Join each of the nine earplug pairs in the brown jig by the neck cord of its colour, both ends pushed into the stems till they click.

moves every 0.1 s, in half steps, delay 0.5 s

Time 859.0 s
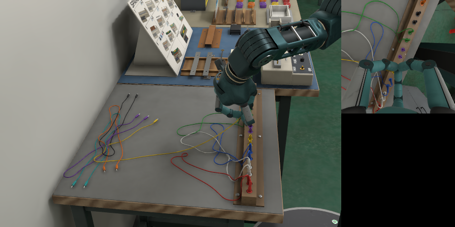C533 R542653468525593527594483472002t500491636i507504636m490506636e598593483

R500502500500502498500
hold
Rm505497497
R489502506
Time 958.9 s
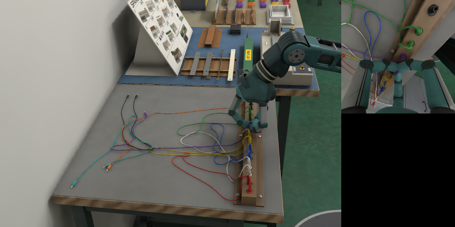C533 R545665472491599492597507476000t500492635i506503635m491505635e632618474

R504508501t500511492i487492488m515491488
R502504502t500504498i495497497m506497497
R502502502t500499500i501500500m501500500
R502500500502500498500t500499500m499500500
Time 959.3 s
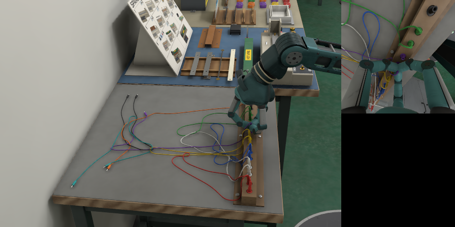C533 R545665472495600496597504477000t500492635i506503635m491505635e631618474

R502498500503500495500t500499500i502501500m499501500
R500496500503500495500t500498499i502501499m498501499
R498492498505500495500t500497499i503502499m498501499
R498490498505500495500i502501500
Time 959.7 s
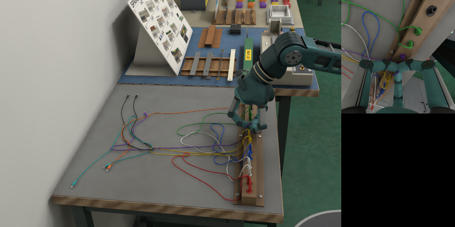C533 R545665472495600496597503476000t500492635i506503635m491505635e631618474

Ri503502500m499501500
Rt500499501i503502501m500500501
Rm500500502
Rt500504502i497498502m502499502
